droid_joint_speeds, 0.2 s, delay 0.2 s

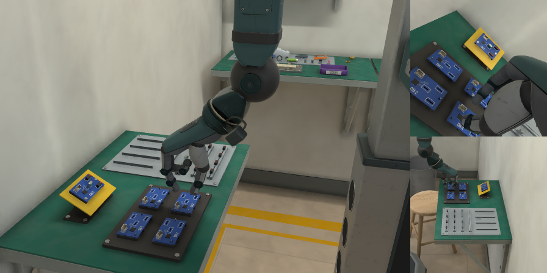R joints 93 51 129 -37 -1, 49 -440 58, -1 0 -100, -4 -100 0, 9, tips 15 30 124, 15 64 126, 6 44 74. Torso joints 755. Base. Camera 620 -258 427, -88 -22 -41, -24 97 0

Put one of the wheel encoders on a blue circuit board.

[-0.04, -0.05, -0.10, 0.32, -0.33, 0.93, 0.001, 0.018, -0.006, 0.000, -0.011, -0.005, 0.000, 0.000, 0.000, 0.001, 0.000, 0.000, 0.00]
